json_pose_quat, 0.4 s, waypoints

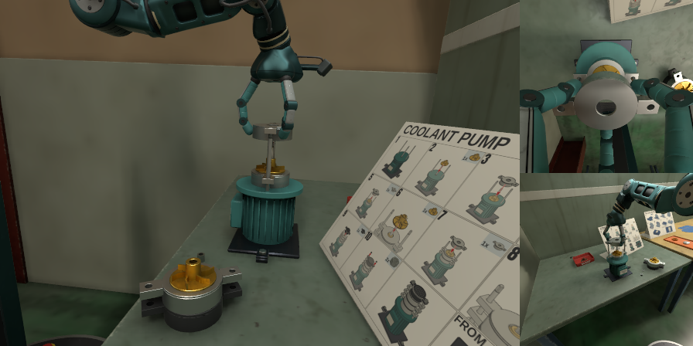R 598 13 238, 0 0 -100, -58 -81 0, 73, tips 0 -45 152, 38 22 152, -40 23 152. Base. Camera 580 -582 287, -1 97 -23, 100 2 5
{"arm": {"position": [0.598, 0.013, 0.238], "rotation": [0.000, -0.952, 0.305, 0.000], "gripper": 0.073, "thumb": [0.000, -0.045, 0.152], "index": [0.038, 0.022, 0.152], "middle": [-0.040, 0.023, 0.152]}, "base": [0.000, 0.000, 0.000]}

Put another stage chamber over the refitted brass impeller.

{"arm": {"position": [0.597, 0.013, 0.233], "rotation": [0.000, -0.952, 0.307, 0.000], "gripper": 0.059, "thumb": [0.000, -0.027, 0.148], "index": [0.017, 0.010, 0.146], "middle": [-0.019, 0.009, 0.146]}}
